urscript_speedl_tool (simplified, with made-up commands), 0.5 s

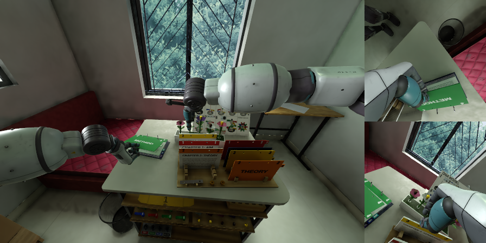R 38 361 540, 1 100 3, 9 -3 99, 2, tips 21 42 153, 24 74 155, 8 54 93. L -247 471 490, 27 35 90, -17 -90 40, 0, tips 20 -51 153, 25 -67 155, 9 -55 78. Base. Head 0 32. Camera 571, 0 53 85, 100 0 0

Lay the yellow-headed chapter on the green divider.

right: speedl(in_tool([-0.095, -0.006, 0.045, -0.13, -0.01, 0.34]), a=5)
right: rq_move(250)
right: set_thumb([0.000, 0.000, 0.000])
right: set_index([0.000, 0.000, 0.000])
right: set_middle([0.000, 0.000, 0.000])
left: speedl(in_tool([-0.005, 0.026, 0.073, -0.04, 0.01, -0.03]), a=5)
left: rq_move(255)
left: set_thumb([0.000, 0.000, 0.000])
left: set_index([0.000, 0.000, 0.000])
left: set_middle([0.000, 0.000, 0.000])
set_base([0.000, 0.000, 0.000])
set_head([0.00, 0.00])
